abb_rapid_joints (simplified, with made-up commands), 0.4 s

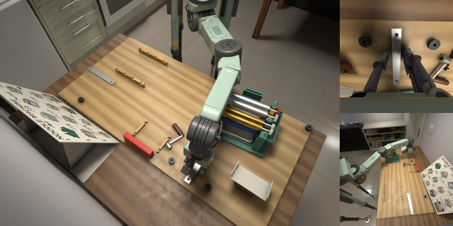R joints -23 103 94 41 79 97 11, 913 23 39, 0 0 -100, -49 -87 0, 38. Torso joints 587. Base. Camera 1195 -12 795, -54 -9 -83, -12 99 -3
MoveAbsJ [-22.9,102.9,93.9,41.2,78.6,97.0,10.7], v10, fine, tool0;
g_MoveTo 38.5;
Set_torso [586.7];
Set_base [0.0,0.0,0.0];

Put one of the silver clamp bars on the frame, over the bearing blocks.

MoveAbsJ [-23.2,102.6,93.9,41.9,78.6,96.6,10.3], v10, fine, tool0;
g_MoveTo 0.5;
Set_base [-0.1,0.0,0.0];
